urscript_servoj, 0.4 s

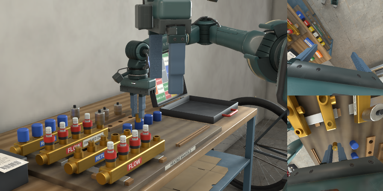R joints 115 72 -122 102 -84 81 -17, 427 -399 119, 0 0 -100, 71 -71 0, 17. L joints 134 33 -119 74 -55 98 -146, 504 230 362, 0 0 -100, 0 100 0, 110. Torso joints 421. Base. Camera 660 817 480, -20 -95 -24, -98 20 0
servoj([2.0103, 1.2549, -2.1335, 1.7845, -1.4719, 1.4093, -0.3044]) # right
rq_move(217) # right
servoj([2.3377, 0.5751, -2.0754, 1.2943, -0.9643, 1.7126, -2.5411]) # left
rq_move(0) # left
set_torso([0.421])
set_base([0.000, 0.000, 0.0000])

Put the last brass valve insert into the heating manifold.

servoj([1.9487, 0.9560, -2.0886, 1.5981, -1.3586, 1.3658, -0.2251]) # right
rq_move(224) # right
set_base([0.000, 0.000, -0.0001])
